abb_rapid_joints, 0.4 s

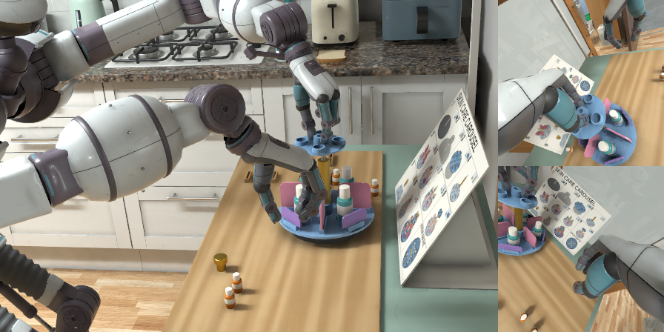R joints 134 61 -91 102 -99 63 -154, 806 -292 211, 0 0 -100, 95 31 0, 28, tips 21 34 153, 34 82 154, 9 82 154. L joints 141 34 -100 92 94 -52 16, 841 5 235, 3 -2 -100, -73 69 -3, 10, tips 22 -36 153, 24 -76 155, 9 -56 78. Torso joints 327. Base. Camera 963 -1377 821, -18 89 -42, 98 16 -8
T_ROB_R: MoveAbsJ [134.1,60.8,-91.1,101.9,-98.8,62.7,-153.9], vmax, fine, tool0;
T_ROB_R: g_MoveTo 27.8;
T_ROB_R: Set_thumb [21.5,33.8,153.4];
T_ROB_R: Set_index [33.9,81.6,154.4];
T_ROB_R: Set_middle [9.0,82.3,154.1];
T_ROB_L: MoveAbsJ [141.2,34.1,-100.2,91.5,93.6,-51.6,16.4], vmax, fine, tool0;
T_ROB_L: g_MoveTo 9.5;
T_ROB_L: Set_thumb [22.3,-36.0,153.1];
T_ROB_L: Set_index [23.9,-76.0,154.9];
T_ROB_L: Set_middle [8.8,-55.8,78.4];
Set_torso [327.3];
Set_base [0.0,0.0,0.0];

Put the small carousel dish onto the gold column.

T_ROB_R: g_MoveTo 27.6;
T_ROB_R: Set_thumb [21.4,33.7,153.4];
T_ROB_R: Set_index [33.8,81.7,154.4];
T_ROB_R: Set_middle [9.0,82.5,154.1];
T_ROB_L: MoveAbsJ [140.6,34.1,-99.7,90.7,94.7,-51.6,13.8], vmax, fine, tool0;
T_ROB_L: g_MoveTo 0.0;
T_ROB_L: Set_thumb [24.2,-49.1,150.0];
T_ROB_L: Set_index [25.4,-62.9,151.2];
T_ROB_L: Set_middle [8.8,-55.9,78.5];
Set_base [0.1,0.1,0.0];
